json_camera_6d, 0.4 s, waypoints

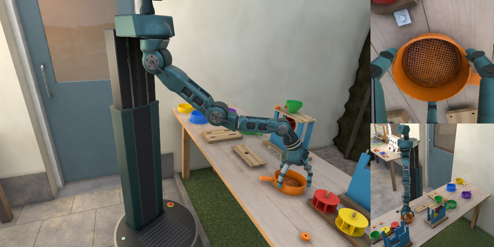R 454 239 938, 0 92 40, -89 -19 42, 125, tips 0 -72 155, 60 35 156, -61 35 156. Base. Camera 632, 1 -92 -40
{"arm": {"position": [0.454, 0.239, 0.938], "rotation": [-0.455, 0.354, -0.817, -0.890, -0.185, 0.416], "gripper": 0.125, "thumb": [0.000, -0.072, 0.155], "index": [0.060, 0.035, 0.156], "middle": [-0.061, 0.035, 0.156]}, "base": [0.000, 0.000, 0.000]}

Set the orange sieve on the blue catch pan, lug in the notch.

{"arm": {"position": [0.453, 0.247, 0.941], "rotation": [-0.455, 0.353, -0.817, -0.890, -0.188, 0.415], "gripper": 0.148, "thumb": [0.000, -0.083, 0.152], "index": [0.072, 0.041, 0.152], "middle": [-0.072, 0.041, 0.152]}, "base": [0.000, 0.000, 0.000]}
